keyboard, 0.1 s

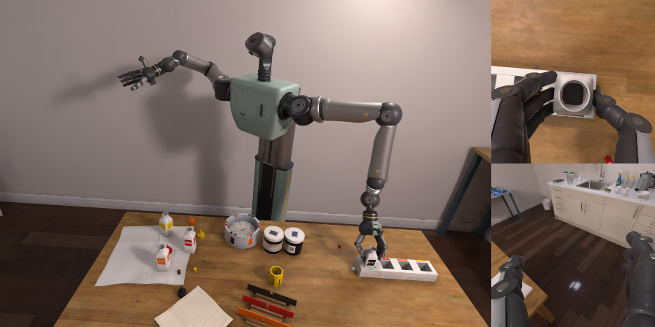R -571 398 1484, -75 34 -57, -61 -3 79, 126, tips 0 -75 145, 23 74 147, 0 74 147, -23 74 147. L 570 914 893, 3 86 -51, -100 5 2, 39, tips 0 29 145, 23 -28 147, 0 -28 146, -23 -28 146. Base. Camera 1007, 2 49 87, 100 -5 0

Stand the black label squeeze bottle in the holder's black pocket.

L> a1 x15
